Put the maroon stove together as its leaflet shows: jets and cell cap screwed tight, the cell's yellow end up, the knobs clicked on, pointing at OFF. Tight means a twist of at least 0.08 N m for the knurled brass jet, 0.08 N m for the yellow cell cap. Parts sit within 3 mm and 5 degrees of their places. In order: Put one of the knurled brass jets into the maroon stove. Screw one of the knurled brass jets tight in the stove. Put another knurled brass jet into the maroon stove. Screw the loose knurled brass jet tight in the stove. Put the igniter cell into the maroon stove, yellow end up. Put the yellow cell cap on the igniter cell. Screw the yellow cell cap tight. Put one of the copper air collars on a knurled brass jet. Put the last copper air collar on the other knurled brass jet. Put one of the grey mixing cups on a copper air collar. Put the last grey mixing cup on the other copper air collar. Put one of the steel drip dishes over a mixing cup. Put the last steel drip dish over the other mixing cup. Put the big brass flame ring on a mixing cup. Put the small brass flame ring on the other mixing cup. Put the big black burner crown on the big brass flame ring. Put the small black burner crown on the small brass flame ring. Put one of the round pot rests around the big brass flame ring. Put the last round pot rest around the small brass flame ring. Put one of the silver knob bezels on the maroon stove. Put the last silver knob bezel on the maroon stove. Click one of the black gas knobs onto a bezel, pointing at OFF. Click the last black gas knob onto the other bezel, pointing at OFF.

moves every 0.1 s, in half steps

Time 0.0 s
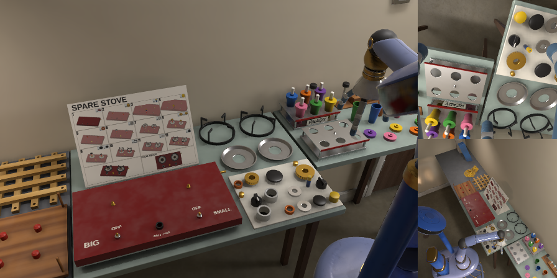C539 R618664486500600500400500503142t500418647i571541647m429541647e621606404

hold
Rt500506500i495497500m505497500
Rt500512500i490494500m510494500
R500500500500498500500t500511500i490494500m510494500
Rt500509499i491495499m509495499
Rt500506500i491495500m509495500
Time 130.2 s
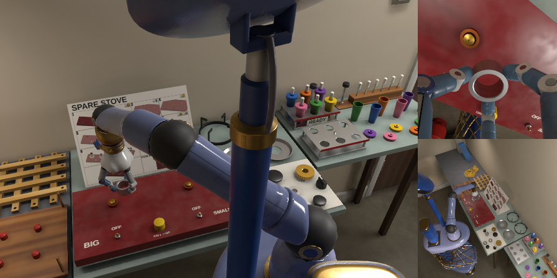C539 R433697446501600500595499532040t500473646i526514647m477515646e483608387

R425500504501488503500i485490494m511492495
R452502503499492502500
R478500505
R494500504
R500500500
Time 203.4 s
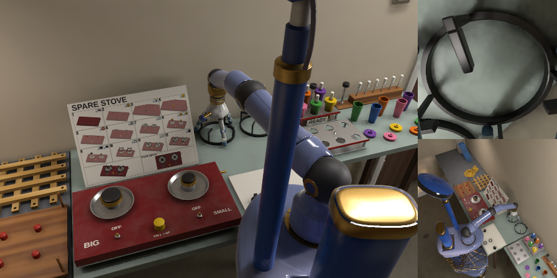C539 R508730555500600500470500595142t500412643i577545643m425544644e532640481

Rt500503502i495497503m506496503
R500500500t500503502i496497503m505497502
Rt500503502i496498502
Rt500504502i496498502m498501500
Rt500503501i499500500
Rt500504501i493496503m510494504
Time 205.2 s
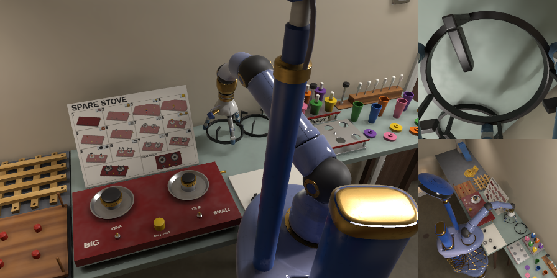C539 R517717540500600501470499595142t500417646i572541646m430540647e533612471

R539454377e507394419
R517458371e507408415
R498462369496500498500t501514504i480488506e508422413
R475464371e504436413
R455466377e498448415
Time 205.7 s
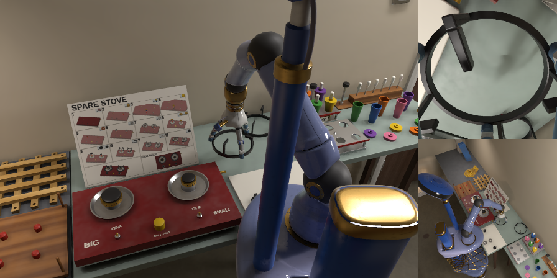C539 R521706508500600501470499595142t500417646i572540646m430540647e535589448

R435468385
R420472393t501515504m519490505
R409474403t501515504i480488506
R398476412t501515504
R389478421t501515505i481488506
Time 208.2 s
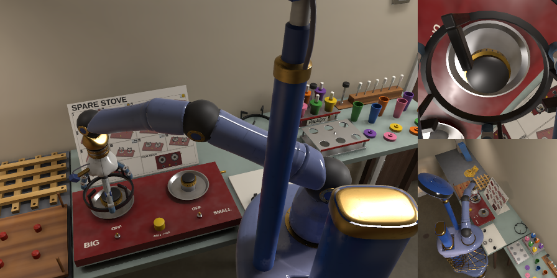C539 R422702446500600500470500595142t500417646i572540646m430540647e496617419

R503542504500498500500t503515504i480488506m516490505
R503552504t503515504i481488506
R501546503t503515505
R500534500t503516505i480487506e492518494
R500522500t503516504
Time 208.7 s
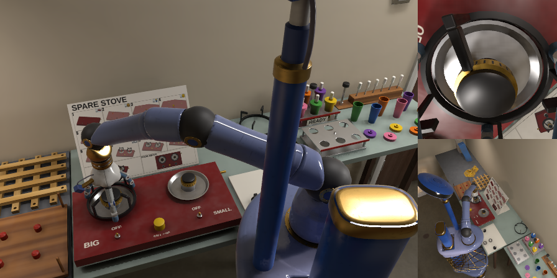C539 R422713446500600500469500595142t500417646i572540646m430540647e493622419

R501516498t503516504
R500508500t503515504
Rt503515504
Rt503515505
Rt503515505
Rt503515505
R501498498t503516505
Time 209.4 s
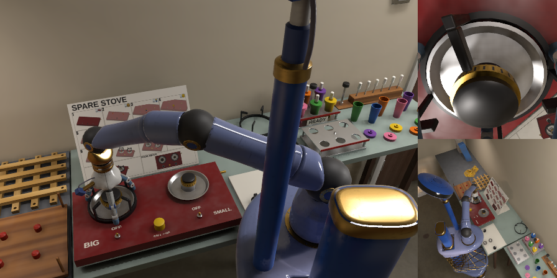C539 R422716446500600499469500595142t500417646i572540646m430540647e493623419

R501500498t502512504i485490505m512493504
Rt501504501i495497502m504498501
R501500498t500499500i501500500m499500500
Rt500499499i501500499m499500500
Rt500498499i501500499m499501500
Rt500498499i502501499m499501499
R500496500t500495497i505503497m495503497
R500484500t500492495i508505495m492505494
R500468500i505504496
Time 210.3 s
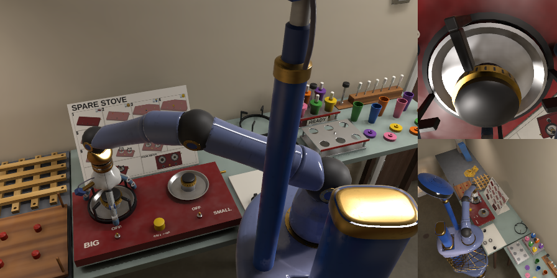C539 R422715446500600500469500595142t500410642i578544643m424544643e493622419

R502444501
R510424502
R535416510t500501500
R567422523t500501500
R595440534501498498500
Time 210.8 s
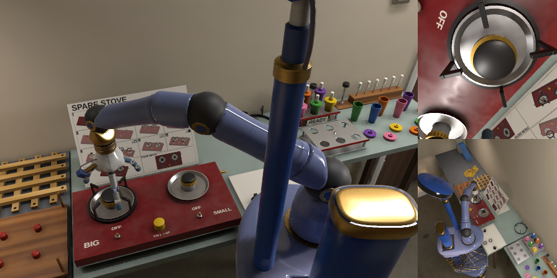C539 R428697448499600500469500595142t500407640i580547640m419546640e500608418

R614458543
R622476551
R624488557
R622496560499498497500e559450515
R621500562e554460517
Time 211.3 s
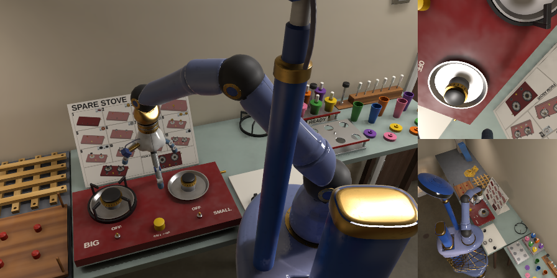C539 R459690462499600500467499595142t500407640i580547640m419546640e518589421

R619506566499498497500e549468523
R618510569e546476529
R616510573e541482530
R613512574501498498500
R610514577
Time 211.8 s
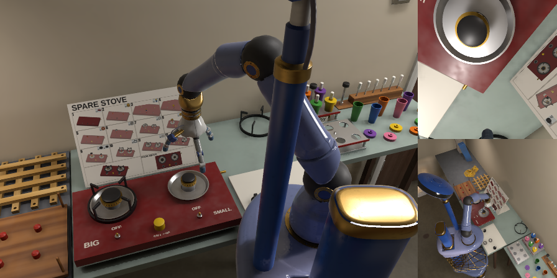C539 R489693481500600500466500594142t500407640i580547640m419546640e530582428

R606516579
R605518581500500500500
R604520585
R600520587500498500500
R597520590
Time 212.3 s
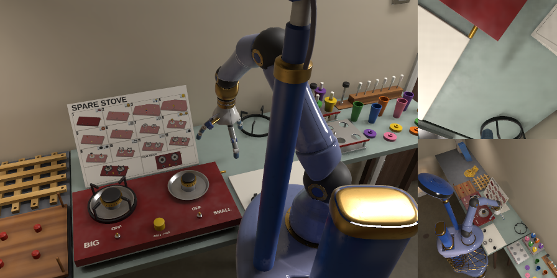C539 R516698503499600499465500594142t500407640i580547640m419546640e537584442

R594522591
R590522594
R586524598503498499500
R582524603e519552576
R576526607e520564578
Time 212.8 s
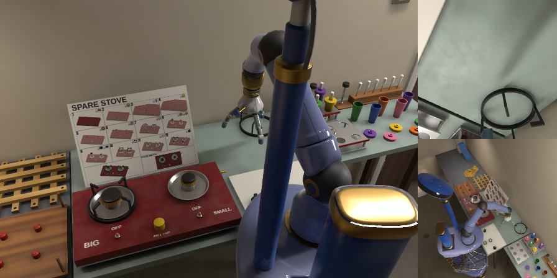C539 R539704528500600499463501593142t500407640i580547640m419546640e543595461

R567526611
R560528617
R545526619503498499500
R527526610
R510522596
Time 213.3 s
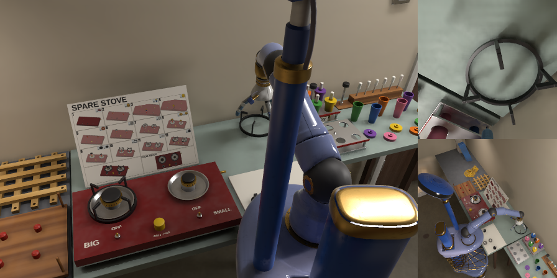C539 R553711557501600499462502592142t500407640i580547640m419546640e551619482

R500516566
R494510541
R493504519
R495500506
hold
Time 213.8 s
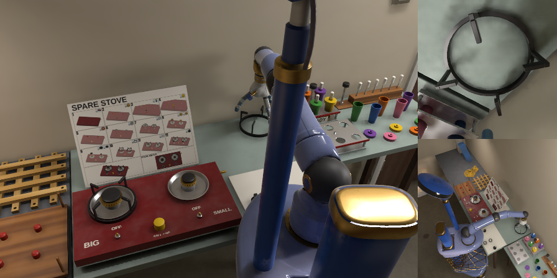C539 R552713567500600500462501592142t500407640i580547640m419546640e555633488

hold
hold
hold
hold
R497500501
hold
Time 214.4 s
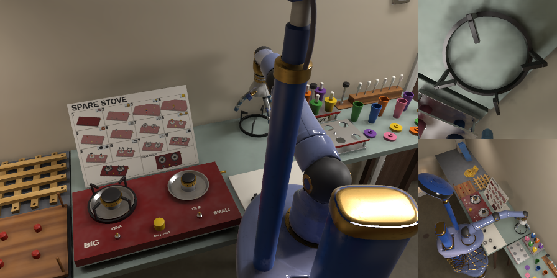C539 R552713567500600500462500592142t500407640i580547640m419546640e554632488

hold
hold
R501510498
R499524497
R499538497
R500548500
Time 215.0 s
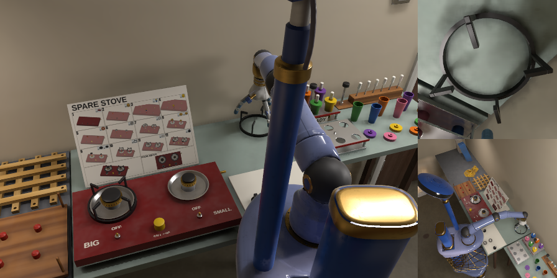C539 R551718567500600500462500592142t500407640i580547640m419546640e554634488

R500552500
R500550500t500502502i497498503m502499502
R501540498t500504503i495497504m504498503
R500526500t500505503i494496504m504497503
R500514500t500505503i493496505m505497504
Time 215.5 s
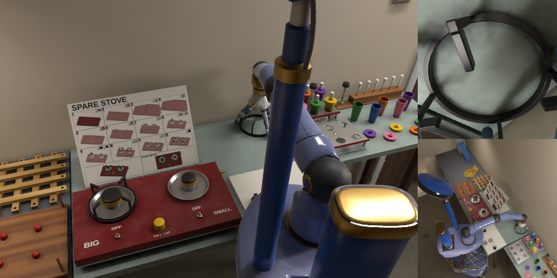C539 R551729567500600500462500592142t500411642i576544644m422545642e554641490

Ri493496503m505497503
Rt500502502i494496502m505497503
Rt500503502i497498501m506497503
Rt500504502i501500500m501500500
Rt500505502i501501500m500501500
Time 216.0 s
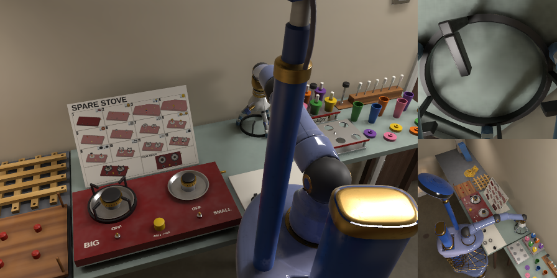C539 R551730567500600500462500592142t500415646i572541646m427542645e554641490

Rt500503501i492496503m505497502
Rt500508502i485492505m513492505
Rt500513504i478488506m521487507
Rt500514504m521488506
Rm521488506
hold
Rm520489506
Ri479489505
hold
R503500499
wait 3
R500488500
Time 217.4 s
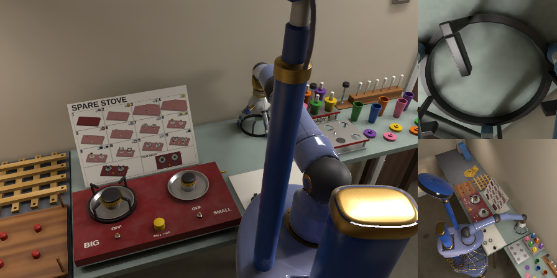C539 R552730567500600500462500592142t500417646i570540647m428541646e554641490

R499472497
R490448484
R476430466
R456426439499502502500e453394454
R442432417
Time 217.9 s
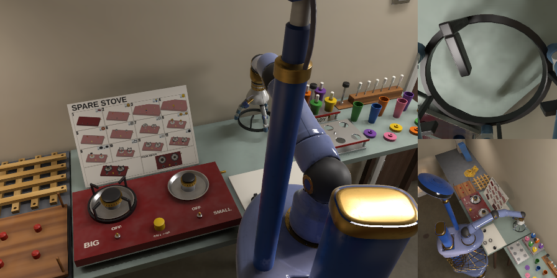C539 R547717560500600500462499593142t500417646i569540647m428541646e549624484

R431442403498502499500t499514504i480491505m520488506
R427450397498502499500
R426460394498502499500
R425466391498502499500
R424470393
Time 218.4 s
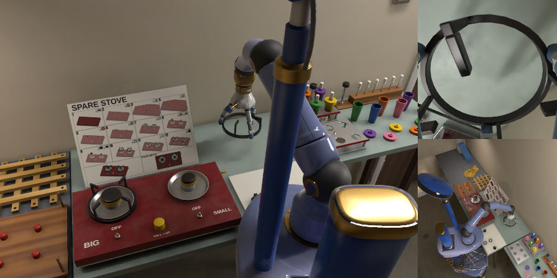C539 R529705534500600501464499593142t500417646i569540647m428540646e538600464

R424472393498502499500
R425476391
R424480391496504500500
R424482391t499514504e477468427
R423484392498502499500t499514504
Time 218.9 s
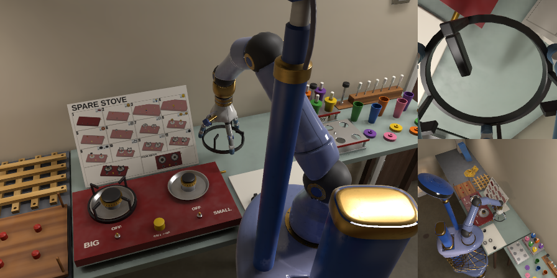C539 R510700506500600500467500594142t500417646i569540647m428540646e532588444

R424486391t499514504
R424490391498502499500t498514504
R423494392t498514504
R424496393497502501500t498514504i481490505
R435500405t498514504
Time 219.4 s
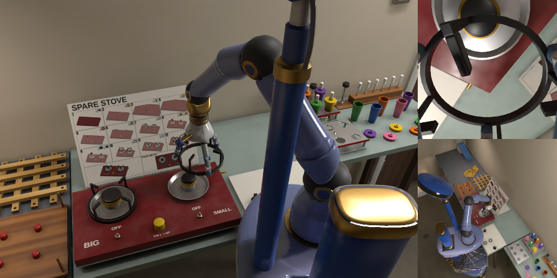C539 R490698477500600500468500595142t500417646i569540647m428540646e529583427

R447506421500502500500t498514504
R463510447t498514504
R480510468t498514504
R493506488t498514504m521489506
Rt498514504
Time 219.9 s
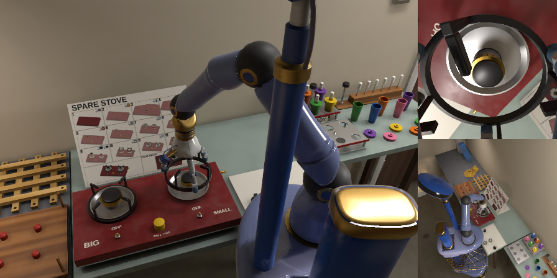C539 R482700465500600501469499595142t500417646i569540647m428541646e526583422

Rt498514504
Rt498514504
Rt498514504
Rt498514504
R500506500t498514504
R499520502t498514504
R497536501500502500500t498514504
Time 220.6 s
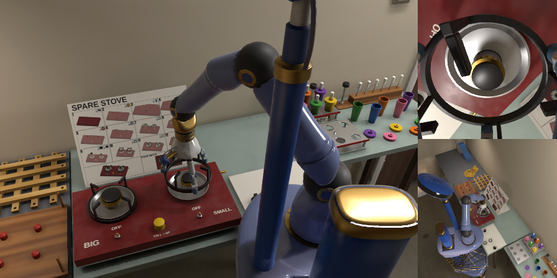C539 R481702465500600500469500595142t500417646i569540647m428541646e525584422

R497548501t498514504e469524510
R500550500t498514504m521488506e471524510
R500540500t497514504i481491505e477520511
R500528500499500502500t497514504e487514509
R500520500t497514504
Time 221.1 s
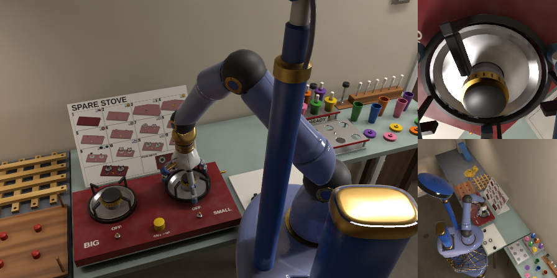C539 R481714465500600500470500595142t500417646i569540647m428541646e518590425

R503512499t497514504i482491505
R503504499t497514504
Rt497514504
R500500500t497514504
Rt497514504
Rt499507502i491496503m510494504
Rt500501500i500500501m501500500
Rt500499500i501501500m499501500
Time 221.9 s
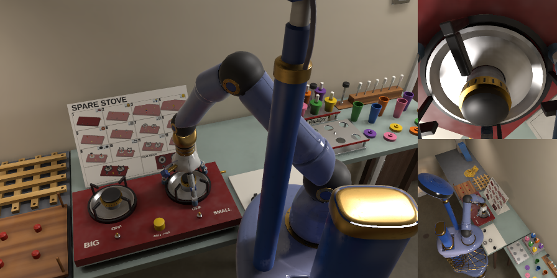C539 R481716465500600500470500595142t500416645i572541646m426542645e518591426

R500500500t500499500i501501500m499501500
Rt500498499i501501499m499501499
R500498500t500498499i502501499m499501499
R500490500t500493495i507504495m495503496
R500478500t500495497
R504456502m497502498
R510430502i502501499
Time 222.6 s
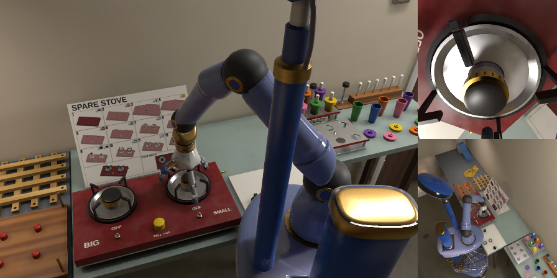C539 R481711465499600500470500595142t500409641i578545642m421545641e520588424

R524412505
R544410510
R569426517t500510505i495497503m505497503
R591450523t500514505i490494505m510494505
R603476525i488493504m511494504
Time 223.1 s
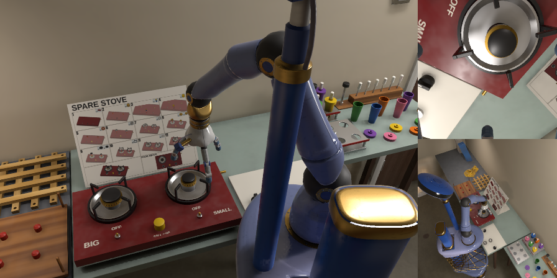C539 R495691468499600500470500595142t500417645i575543644m425543644e538577421

R607498526i491495503m509495503
R603516525i492495501m508495501
R595526523t500501500i490494500m510494500
R577524519t500503500i490494500m511494500
R554518512t500508500i490495500m511494500
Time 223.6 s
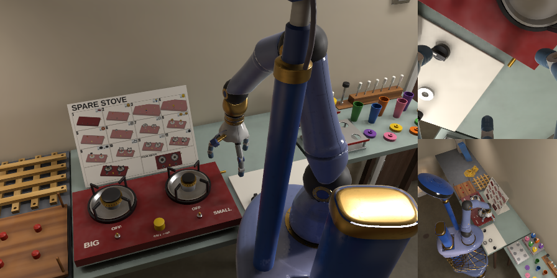C539 R520695475499600500470500595124t500424647i558533647m441534646e548574424

R531512506t500511500i490494500m511494500
Rt500510500i490494500m511494500
Rt500509500i490494500m511494500
Rt500508500i490494500m511494500
Rt500509500i490494500m511494500
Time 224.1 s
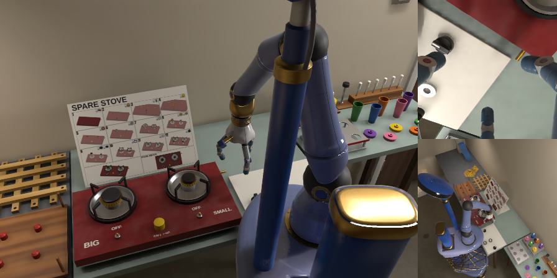C539 R524696476500600500470500595091t500440647i544525647m457525646e548574425

Rt500509500i490494500m510494500 B497499500
Rt500510500i491495500m504497500 B486497500
Rt500510500i495498500m504497500 B471495500
Rt500511500i496498500m503498500 B457492500
Rt500512500 B449490500
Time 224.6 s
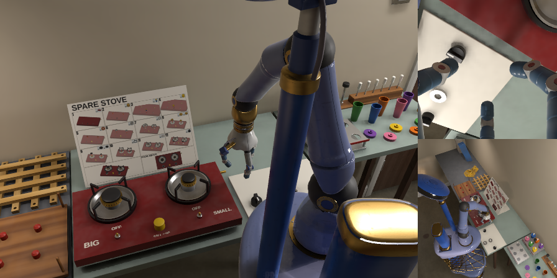C539 R525696465500600500470500595065t500455647i533519647m467519647e550574414

Rt500502500i495497499m504498500 B448490500
Rt500501500i499500500m501500500 B454491500
Rt500502500i499499500m501500500 B465493500
Rt500508498i494497498m506496498 B481496500
Rt500503500i501500500m499500500
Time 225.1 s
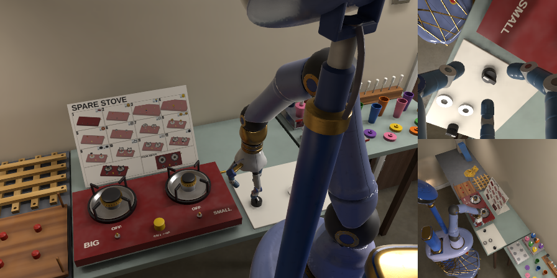C539 R529696444500600500470500595054t500463646i529517646m470517646e553574394

Rt500501500
Ri504502501
hold
hold
hold
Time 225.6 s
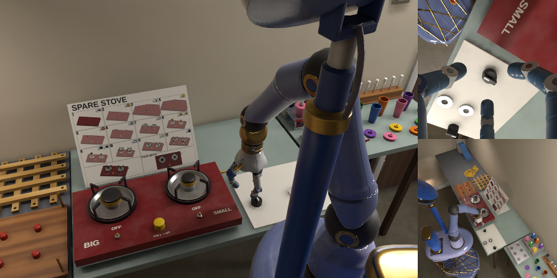C539 R529696444500600500470500595056t500464646i531518647m469518646e553574393

hold
R511504501
R523510502
R544518505
R565528509
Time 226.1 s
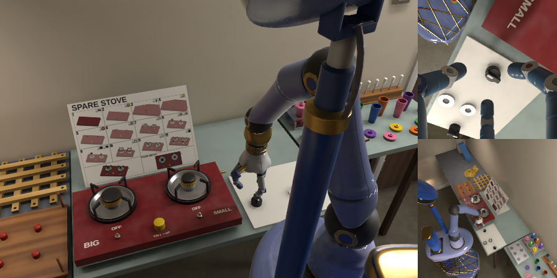C539 R533698445500600500470500595056t500464646i531518647m469518646e554574395

R581534512
R587538513
R592540512
R592540511
R592540511
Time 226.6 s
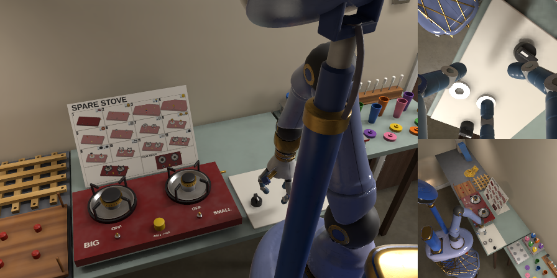C539 R556708449500600500470500595056t500464646i531518647m469518646e557576405

R590538512
R585536512
R574532511
R552522507
R533514505
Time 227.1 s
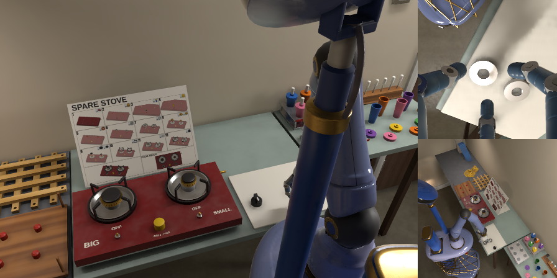C539 R576717451500600499470501595056t500464646i531518647m469518646e565581417

R515506501
R504502500
hold
hold
R501512503
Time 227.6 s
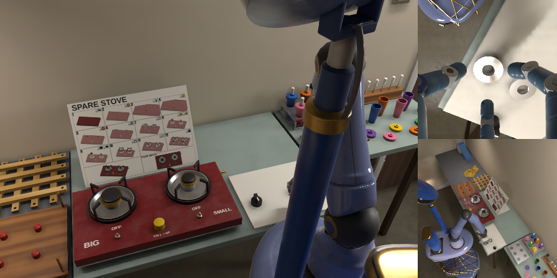C539 R578718451500600500470500595056t500464646i531518647m469518646e566581419

R500524504
R501534503
R499536502502500501500t500502500i498499500m502499500
R500530500t500505500i496498500m504498500
R500520500m504498500
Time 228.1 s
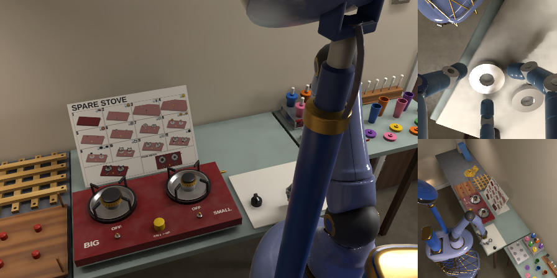C539 R579726452500600500470500596053t500466646i530517647m470517646e569586426

R500510500t500504500i496498500m504498500
Rt500504500i496498500m504498500
Rt500504500i496498500m504498500
Rt500504500i496498500m504498500
Rt500501499i498499499m502499499
Rt500504499i494496498m506497498
Rt500505498i493496497m507496497
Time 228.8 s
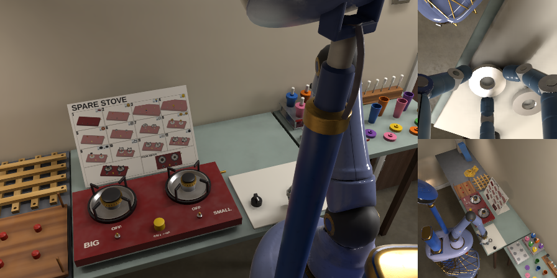C539 R578727452500600500470500595042t500471646i525515646m474515646e569587428

hold
hold
R495490497
R483478494
R456466490
R428460484
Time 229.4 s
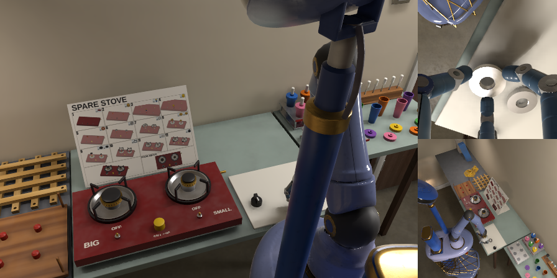C539 R574723451500600500470500596042t500471646i525514646m474515646e565584423

R400460477e427476434
R381462470
R373466469
R371470470
R368472470
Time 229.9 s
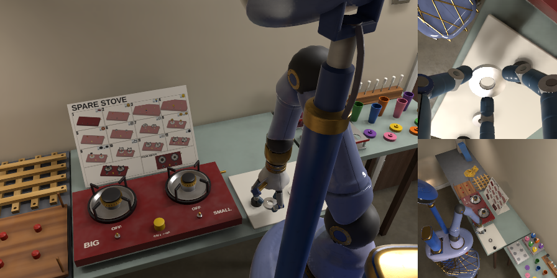C539 R544714444500600501470499596042t500471646i525514646m475515646e549579405

R369474469497500501500
R369476469
R369478469e453512455
R367480468
R367480468500500500500
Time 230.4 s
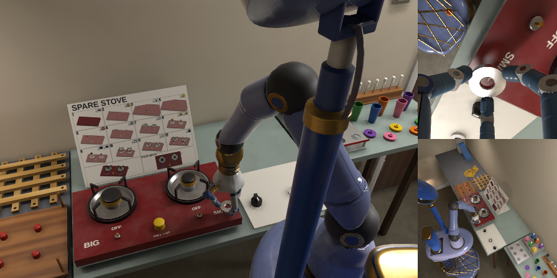C539 R510708435500600500470500596042t500471646i525514646m475514646e536581392

R369482469
R369482469
R369482469
R368482470
R369484469e444544478
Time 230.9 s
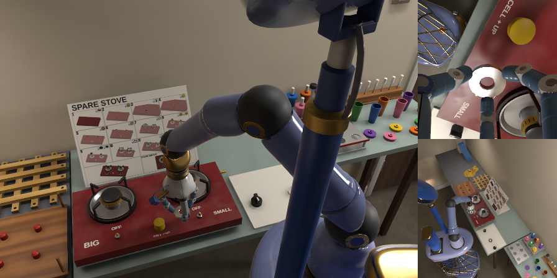C539 R475703426501600500470500596042t500471646i525514646m475514646e523589385

R369486469e441552481
R369486469
R372486472
R383488476
R401492480
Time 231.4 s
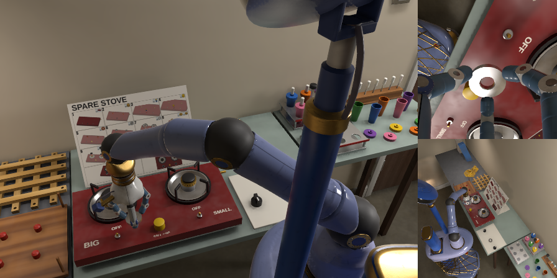C539 R445699418501600500470501595042t500471646i525514646m475514646e508604382

R431494487
R457496493
R481498498501500503500
hold
R499500502
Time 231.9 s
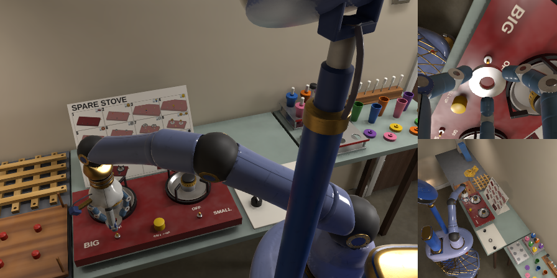C539 R432698415500600500470500595042t500471646i525514646m475514646e503612383

R499500502499500502500
hold
R500508500
R500520500
R500540500
